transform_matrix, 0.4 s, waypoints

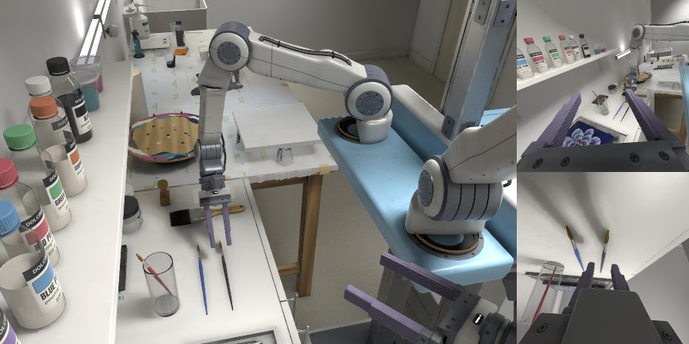R 651 -133 911, 0 69 -72, -100 -1 0, 30. L 494 327 1263, 58 -81 -7, -81 -57 -12, 80. Camera 716 662 1703, -17 -79 -58, -98 21 0
right matrix: 0.007 -1.000 -0.003 0.651 -0.725 -0.007 0.689 -0.133 -0.689 -0.003 -0.725 0.911; gripper: 0.030
left matrix: -0.059 -0.815 0.577 0.494 -0.128 -0.567 -0.814 0.327 0.990 -0.122 -0.071 1.263; gripper: 0.080

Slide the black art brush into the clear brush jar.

right matrix: 0.001 -1.000 -0.002 0.649 -0.730 -0.003 0.684 -0.120 -0.684 0.001 -0.730 0.875
left matrix: -0.059 -0.815 0.576 0.494 -0.128 -0.566 -0.814 0.327 0.990 -0.122 -0.071 1.263
